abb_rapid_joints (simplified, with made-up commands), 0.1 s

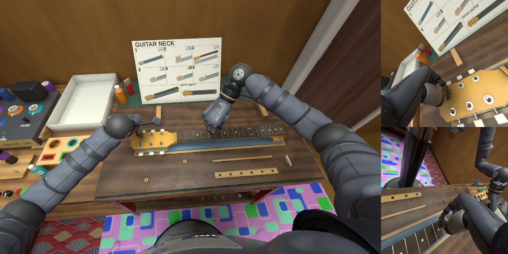R joints 49 38 -51 92 96 -96 -81, 453 -160 975, 0 0 -100, -59 81 0, 1, tips 16 35 124, 16 57 126, 7 45 63, -10 43 56, -22 42 51. L joints 32 31 -49 110 15 -84 54, 528 135 923, 0 1 -100, -100 -5 0, 1, tips 16 -36 124, 16 -58 125, 7 -45 62, -10 -43 56, -22 -42 51. Torso joints 788. Base. Head -9 54. Camera 121 -11 1492, 58 -9 -81, -16 -99 0
T_ROB_R: MoveAbsJ [48.9,38.4,-50.6,92.1,96.1,-96.1,-80.5], v10, fine, tool0;
T_ROB_R: g_MoveTo 1.2;
T_ROB_R: Set_thumb [15.9,35.0,124.0];
T_ROB_R: Set_index [15.8,57.4,125.8];
T_ROB_R: Set_middle [6.5,45.0,62.9];
T_ROB_R: Set_ring [-9.9,42.6,55.5];
T_ROB_R: Set_little [-22.1,42.0,50.5];
T_ROB_L: MoveAbsJ [31.8,30.7,-48.8,109.6,14.6,-84.1,54.0], v10, fine, tool0;
T_ROB_L: g_MoveTo 0.7;
T_ROB_L: Set_thumb [16.4,-35.9,124.4];
T_ROB_L: Set_index [15.8,-57.9,125.3];
T_ROB_L: Set_middle [6.7,-45.5,62.3];
T_ROB_L: Set_ring [-10.3,-42.6,55.9];
T_ROB_L: Set_little [-22.0,-41.7,51.0];
Set_torso [788.4];
Set_base [0.0,0.0,0.0];
Set_head [-9.0,54.0];

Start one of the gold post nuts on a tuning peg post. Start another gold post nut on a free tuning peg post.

T_ROB_R: MoveAbsJ [48.9,38.4,-50.6,92.0,96.0,-96.2,-80.6], v10, fine, tool0;
T_ROB_R: g_MoveTo 0.4;
T_ROB_R: Set_thumb [16.2,45.3,120.7];
T_ROB_R: Set_index [17.3,46.1,122.1];
T_ROB_R: Set_middle [6.5,45.0,63.4];
T_ROB_R: Set_ring [-10.0,42.4,55.6];
T_ROB_R: Set_little [-21.5,41.5,51.0];
T_ROB_L: MoveAbsJ [34.4,38.3,-50.2,107.9,32.6,-67.4,30.0], v400, fine, tool0;
T_ROB_L: g_MoveTo 0.0;
T_ROB_L: Set_thumb [16.9,-51.0,119.2];
T_ROB_L: Set_index [18.1,-43.9,120.0];
T_ROB_L: Set_middle [6.6,-45.5,62.3];
T_ROB_L: Set_ring [-10.5,-42.5,55.9];
T_ROB_L: Set_little [-21.3,-40.8,51.6];
